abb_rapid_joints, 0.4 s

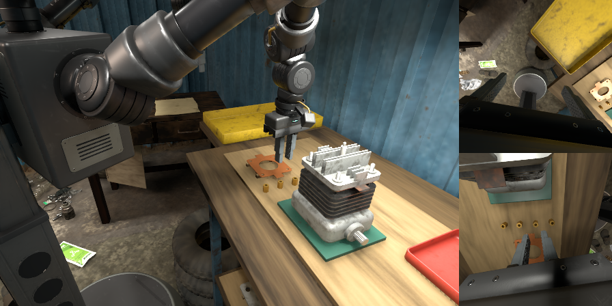R joints -30 133 11 126 -47 15 -99, 397 -433 954, 0 0 -100, -92 39 0, 23. L joints 127 0 -114 76 -77 42 163, 550 48 1102, 0 0 -100, 0 -100 0, 110. Torso joints 682. Camera -173 -690 1297, 70 53 -48, 61 -79 0
T_ROB_R: MoveAbsJ [-30.1,133.2,11.0,126.2,-47.5,14.9,-99.2], vmax, fine, tool0;
T_ROB_R: g_MoveTo 23.0;
T_ROB_L: MoveAbsJ [127.2,0.0,-113.9,75.9,-77.2,41.7,162.7], vmax, fine, tool0;
T_ROB_L: g_MoveTo 110.0;
Set_torso [682.4];

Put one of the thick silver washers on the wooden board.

T_ROB_R: MoveAbsJ [-16.9,135.0,7.8,120.9,-53.9,28.7,-102.5], vmax, fine, tool0;
T_ROB_R: g_MoveTo 26.0;
T_ROB_L: MoveAbsJ [127.2,-0.2,-113.9,75.7,-77.2,41.8,162.6], vmax, fine, tool0;
